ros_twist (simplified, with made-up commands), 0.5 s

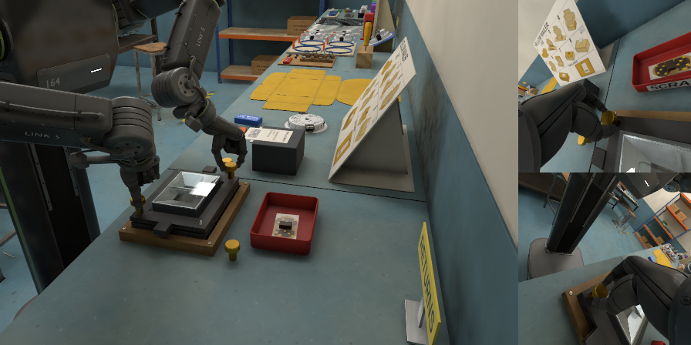R 423 -151 79, 0 1 -100, -69 73 1, 11, tips 12 22 104, 12 55 105, 5 38 53, -8 34 48, -18 34 43. L 498 45 78, 0 0 -100, -58 -81 0, 11, tips 13 -23 104, 13 -56 105, 5 -38 53, -9 -35 47, -18 -35 43. Base. Camera 929 -600 473, -43 77 -47, 87 49 -1

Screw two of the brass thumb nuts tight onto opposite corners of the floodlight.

right_twist: {linear: {x: -0.001, y: -0.002, z: 0.000}, angular: {x: -0.01, y: 0.00, z: -1.50}}
right_gripper: {position: 0.000}
right_thumb: {thumb_x: 0.000, thumb_y: 0.000, thumb_z: 0.000}
right_index: {index_x: 0.000, index_y: 0.000, index_z: 0.000}
right_middle: {middle_x: 0.000, middle_y: 0.000, middle_z: 0.000}
right_ring: {ring_x: 0.000, ring_y: 0.000, ring_z: 0.000}
right_little: {little_x: 0.000, little_y: 0.000, little_z: 0.000}
left_twist: {linear: {x: 0.000, y: 0.000, z: 0.001}, angular: {x: -0.01, y: 0.01, z: -1.50}}
left_gripper: {position: 0.000}
left_thumb: {thumb_x: 0.000, thumb_y: 0.000, thumb_z: 0.000}
left_index: {index_x: 0.000, index_y: 0.000, index_z: 0.000}
left_middle: {middle_x: 0.000, middle_y: 0.000, middle_z: 0.000}
left_ring: {ring_x: 0.000, ring_y: 0.000, ring_z: 0.000}
left_little: {little_x: 0.000, little_y: 0.000, little_z: 0.000}
cmd_vel: {linear: {x: 0.000, y: 0.000}, angular: {z: 0.000}}
